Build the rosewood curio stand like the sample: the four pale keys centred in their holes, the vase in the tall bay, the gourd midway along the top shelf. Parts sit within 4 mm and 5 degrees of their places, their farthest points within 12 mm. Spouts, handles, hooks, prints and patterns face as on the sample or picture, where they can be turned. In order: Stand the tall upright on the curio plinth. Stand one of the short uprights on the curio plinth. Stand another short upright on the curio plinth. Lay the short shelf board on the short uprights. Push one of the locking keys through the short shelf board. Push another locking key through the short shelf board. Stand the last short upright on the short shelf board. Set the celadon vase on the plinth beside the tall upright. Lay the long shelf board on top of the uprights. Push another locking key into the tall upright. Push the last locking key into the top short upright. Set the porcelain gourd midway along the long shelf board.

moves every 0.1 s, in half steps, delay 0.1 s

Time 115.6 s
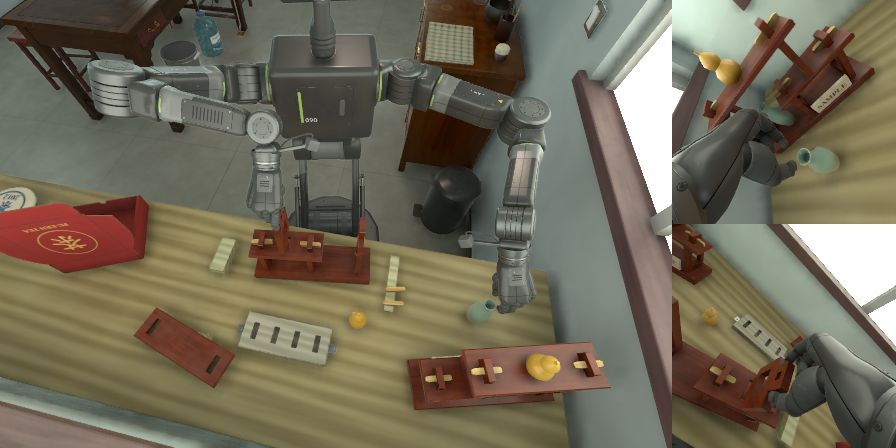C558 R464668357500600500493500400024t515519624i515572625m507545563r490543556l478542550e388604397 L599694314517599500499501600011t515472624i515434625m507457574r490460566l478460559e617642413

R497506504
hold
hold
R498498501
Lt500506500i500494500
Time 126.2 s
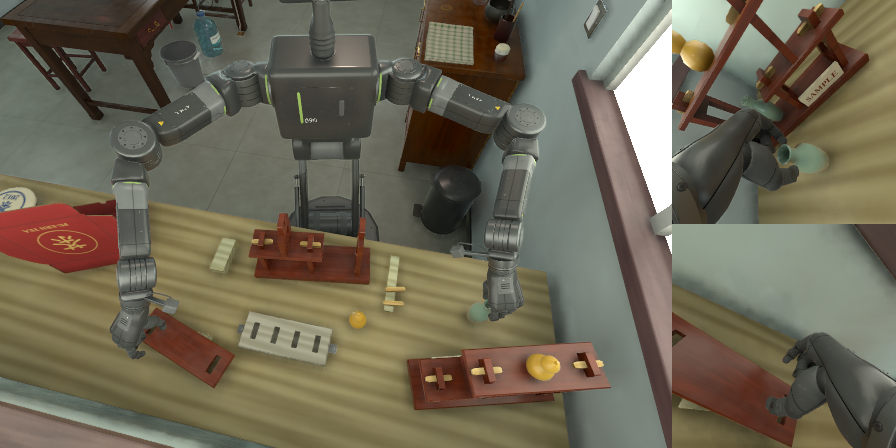C558 R382711294500600500454500411038t515510625i515583625m507543574r490540566l479539559e381639391 L598707314517599500499500600022t515479625i515428625m507456574r490460566l478460559e616646412

Lt500495500i500504500
Lt500495500i500504500
Lt500495500i500504500
Lt500495500i500504500
Lt500495500i500504500
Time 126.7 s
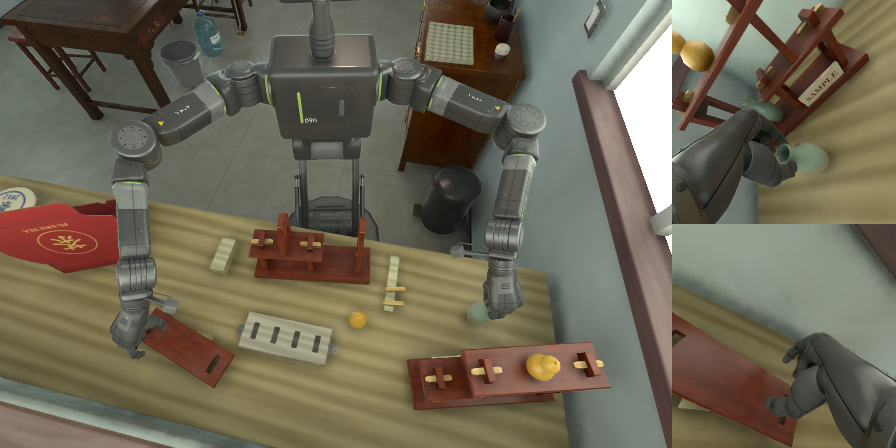C558 R382711294500600500454500411038t515510625i515583625m507543574r490540566l479539559e381639391 L598707314517599500499500600011t515472625i515434625m507456574r490460566l478460559e616646412

Lt500495500i500504500
Lt500497499i500503499
Lt500494498i501507498m500500498r500500498l501500499
Lt501490496i502511496m500500497r500500497l501500497
L499490503t501489497
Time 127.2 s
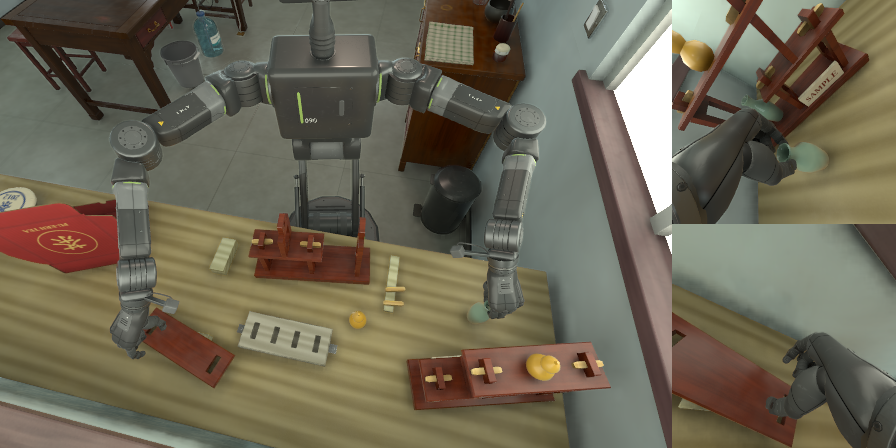C558 R382711294500600500454500411038t515510625i515583625m507543574r490540566l479539559e381639391 L598707314517599500499500600008t515469624i515436625m507456573r490460565l479460559e616646412

L497474504t501489497i502511497m500500497r500500497
L490454510t500489497m500500497r500500497l500500498
L475442521m500500497l500500498
L458436536m500500497r500500497l500500498
L441436550500502500500m500500497l500499498
